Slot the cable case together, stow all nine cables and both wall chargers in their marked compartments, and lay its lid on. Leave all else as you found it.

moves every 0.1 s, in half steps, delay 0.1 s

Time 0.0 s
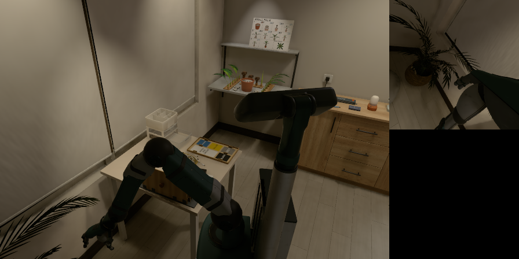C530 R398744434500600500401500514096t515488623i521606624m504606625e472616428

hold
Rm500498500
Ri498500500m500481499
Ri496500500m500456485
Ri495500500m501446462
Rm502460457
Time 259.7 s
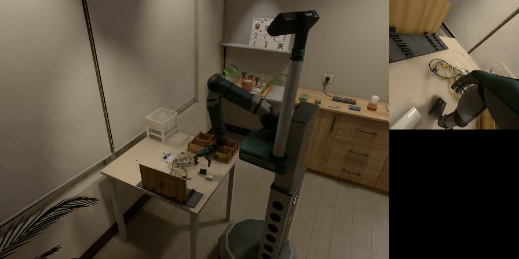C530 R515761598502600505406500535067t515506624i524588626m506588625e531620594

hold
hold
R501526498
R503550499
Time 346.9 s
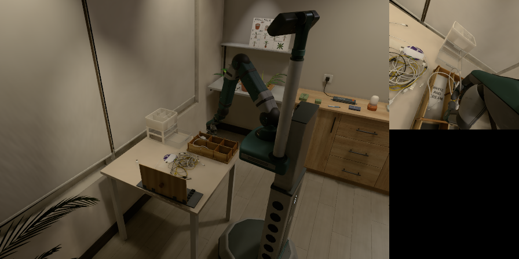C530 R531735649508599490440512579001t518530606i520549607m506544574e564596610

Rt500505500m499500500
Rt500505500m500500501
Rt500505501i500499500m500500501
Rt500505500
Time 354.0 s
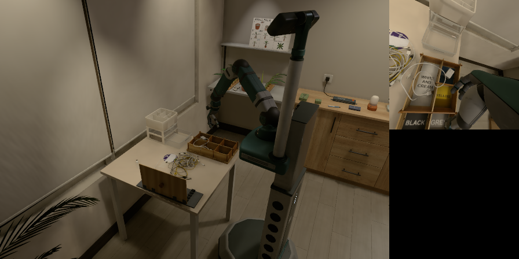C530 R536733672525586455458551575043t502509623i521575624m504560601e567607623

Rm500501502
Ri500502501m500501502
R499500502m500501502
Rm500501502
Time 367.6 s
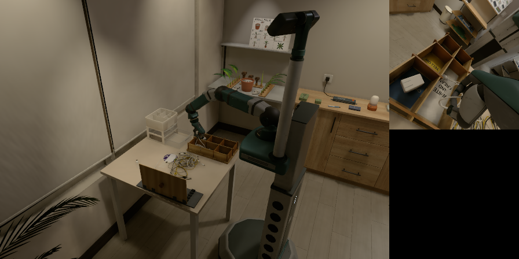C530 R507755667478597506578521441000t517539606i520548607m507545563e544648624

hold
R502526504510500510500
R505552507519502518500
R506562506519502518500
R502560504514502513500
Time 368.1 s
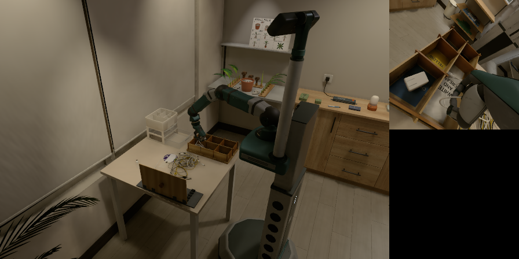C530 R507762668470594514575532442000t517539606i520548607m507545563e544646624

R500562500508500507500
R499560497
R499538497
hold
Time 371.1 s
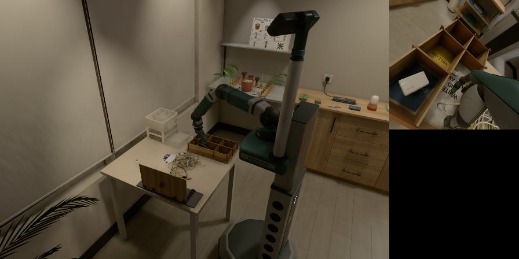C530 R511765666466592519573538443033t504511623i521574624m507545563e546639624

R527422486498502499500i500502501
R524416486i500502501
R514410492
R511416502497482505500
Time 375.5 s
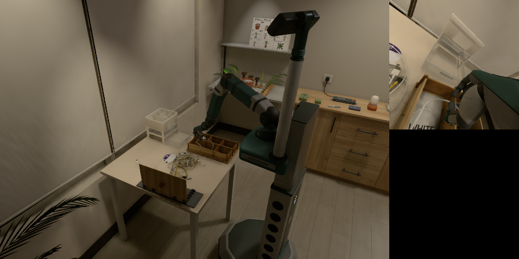C530 R507762675498600502438497578005t518530607i519557608m507544575e551629625

R498548480500498500500t500504500i501495500
R499548478t500504499i501495499
R500548479502498501500t500504500i501495499
R500548484500498500500t500504500
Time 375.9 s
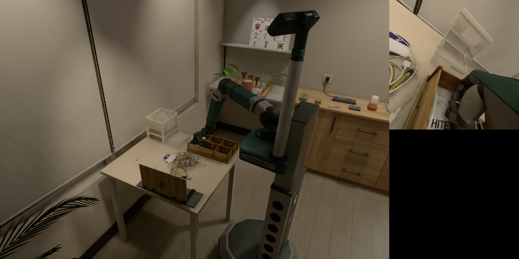C530 R507772671498600502437497577000t518535607i520551608m507544575e548638626

R499530490500498500500t500504500
R499510497t500505499
R501500498t500502498i500498498
Rt500504497i500496496m500500499
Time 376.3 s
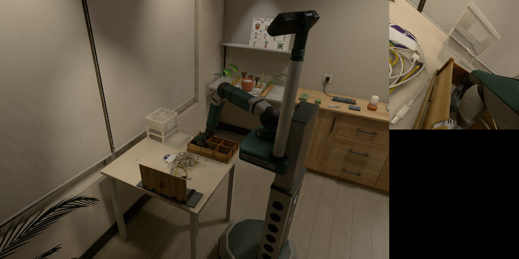C530 R507778669498600503436496577000t518538608i520550609m507544575e547643626

Rt500506496i501493495m500500497
Rt501507496
Rm500500497
Rm500500497
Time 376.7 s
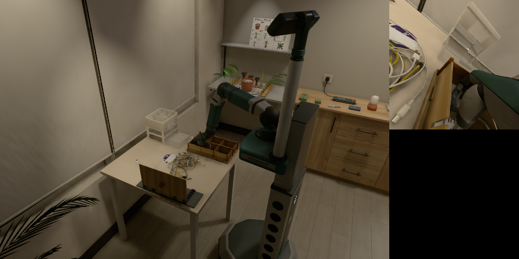C530 R507778669498600503436496577000t518537607i521550608m507544572e547643626

R500494500m500500497
R500484500m500500497
R500468500m500500497
R500452500m500500497
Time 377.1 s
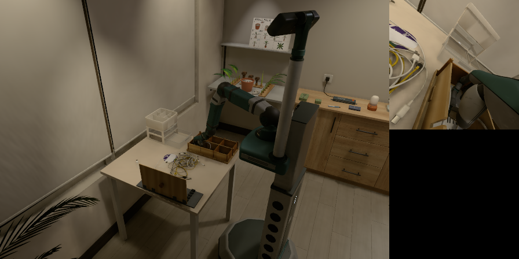C530 R507776669498600503436496577000t519537607i522550608m507544568e547640626

R500434500m500500497
R500420500m500500497
R500412500
R500408500m500501498
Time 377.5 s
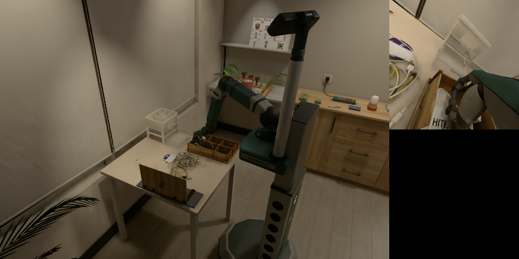C530 R507762669498600503436496577000t519537607i522550608m507544564e550626623

R500406500
R500406500
R519418504489504491500
R550440510476510481500
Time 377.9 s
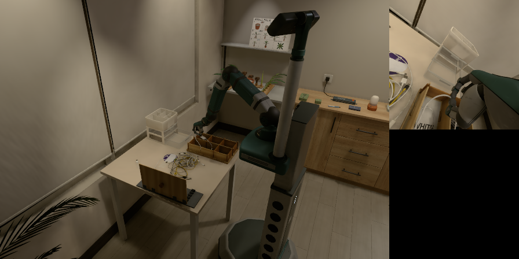C530 R507745669497600503436496577000t519537607i522550608m507545563e554614619

R577460515463514472500
R591474518456516468500
R597482520452518467500
R602486520449520468500
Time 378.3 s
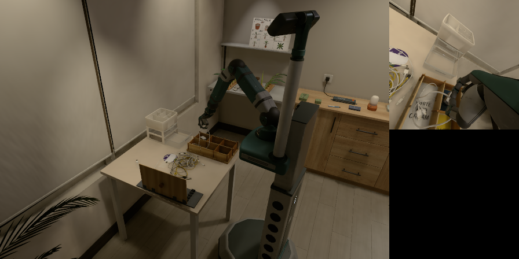C530 R521735670513597481444523580000t519537607i522550608m507545563e562605618

R579488516460516477500
R542494508
R512500503495502497500
R500502500498500499500
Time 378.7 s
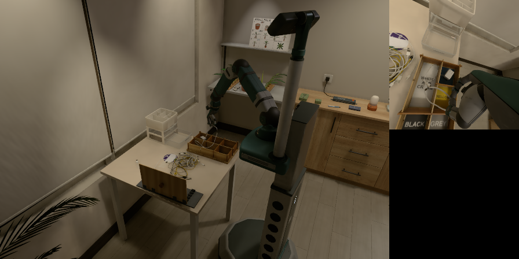C530 R536733672525586455458551575000t519537607i521550608m507545563e567607623

hold
hold
hold
hold
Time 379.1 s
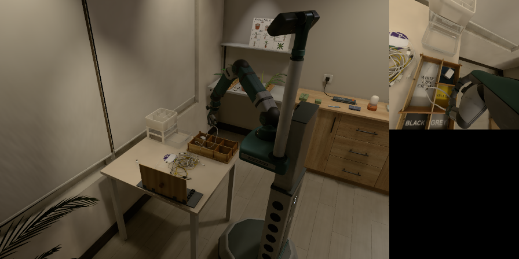C530 R536733672525586455459552575000t519537607i521550608m507545563e567608623

hold
hold
hold
hold
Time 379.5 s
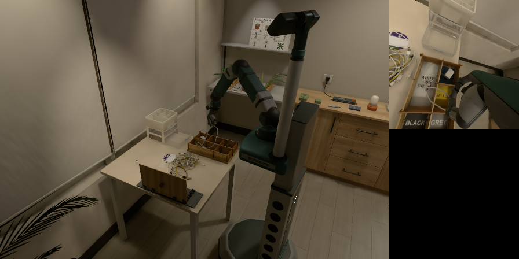C530 R536733672525586455459552575000t519537607i521550608m507545563e567608623

hold
hold
R511504465512498507500
R522508430524496514500
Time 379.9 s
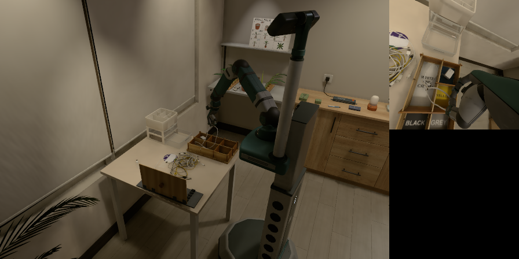C530 R536733672525586455459552575000t519537607i521550608m507545563e567608623

R528508408529494517500
R525512410529494517500
R507528428529492517500
R486540453528492519500
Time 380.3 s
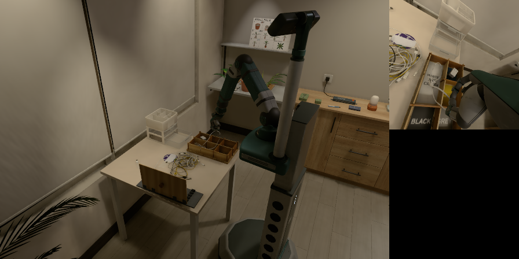C530 R541735656517595473451532581000t519537607i521550608m507545563e569598615

R465548484523492516500
R451550513516492512500
R445550526511492509500
R445546531509494508500
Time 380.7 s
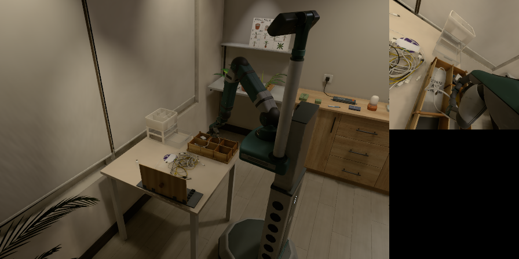C530 R533746653507599490443512582000t519537607i521550608m507545563e561606619

R445544531509494508500
R445542531508494507500
R445542531506494506500
R448542530506494506500
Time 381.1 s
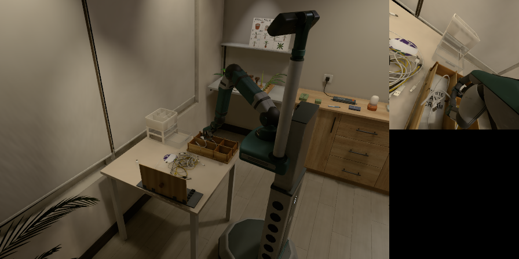C530 R524754659503600496440505580000t519537607i521550608m507545563e556615622

R451544529507496504500
R454542524505496503500
R460542521503496502500
R466542519
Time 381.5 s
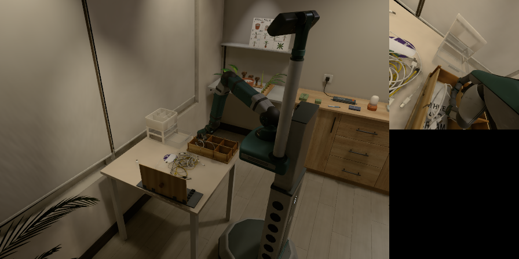C530 R512764666501600500437501577000t519537607i521550608m507545563e550629624

R473546514
R481548510500498500500
R490548506
R496544502502500501500
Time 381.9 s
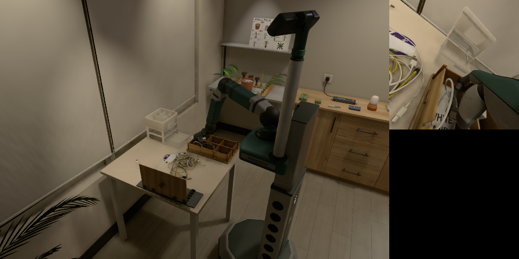C530 R507773669501600500436501576000t519537607i521550608m507545563e548639626

R500528500
hold
hold
R500500500
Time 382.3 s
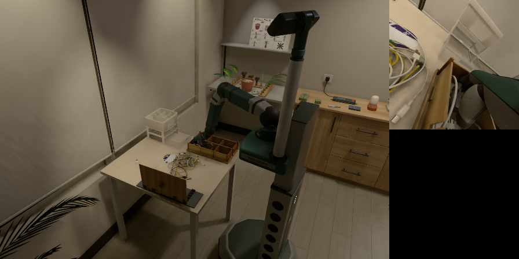C530 R507778669500600500436500577000t519537607i521550608m507545563e547643626

hold
R500498500
R500486500
R500478500
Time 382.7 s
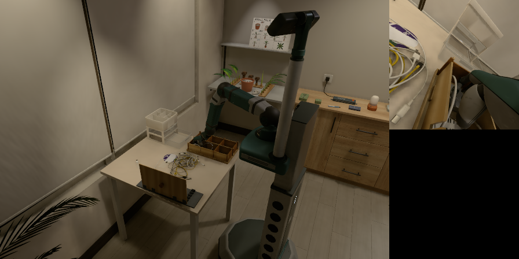C530 R507778669500600500436500577000t519537607i521550608m507545563e547643626

R501482498
hold
hold
hold
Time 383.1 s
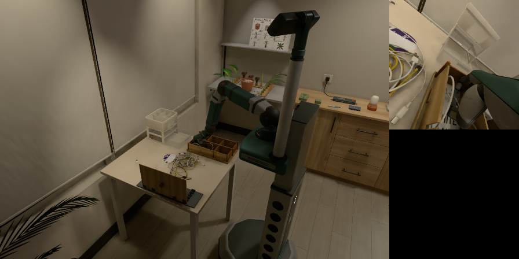C530 R507775669500600500436500577000t519537607i522550608m507545563e548640626

hold
Rt496498504i499496499
Ri500504503
Rt497497504
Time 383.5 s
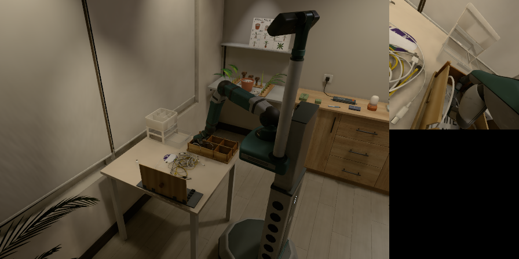C530 R507775669500600500436500577000t518537608i521549608m507545563e548640626

Rt498496504i500504503
Rt498496503i500505502
Rt498496503i500505502
Rt498495503i500505502
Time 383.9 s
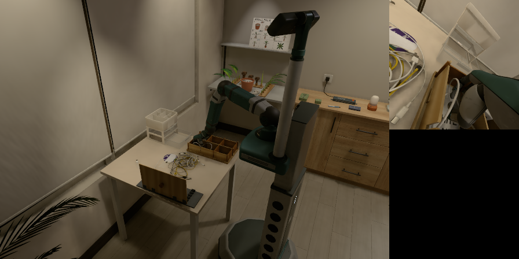C530 R507775669500600500436500577003t514532613i521555612m507545563e548640626

Rt498495503i500505502
Rt498495503i500504502
Rt498495503i499505502
Rt498495502i499505502
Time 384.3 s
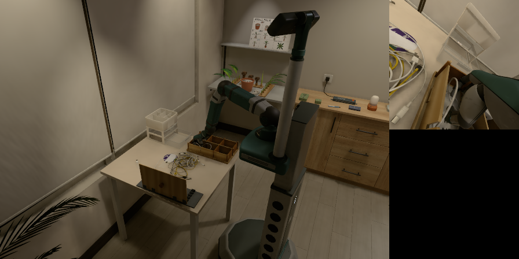C530 R507775668500600500436500577011t512526617i521560614m507545563e548640626

Rt498495502i499505502
Rt498494502i500504502
Rt498496502i501504502
R498496503t497497502
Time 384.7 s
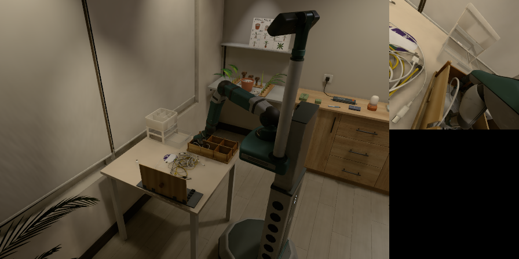C530 R507775668500600500436500577019t509520620i520563616m507545563e547640626

R498492503
R497486501t498498501i501502501
R499478502t499498501
R499466502i501501501
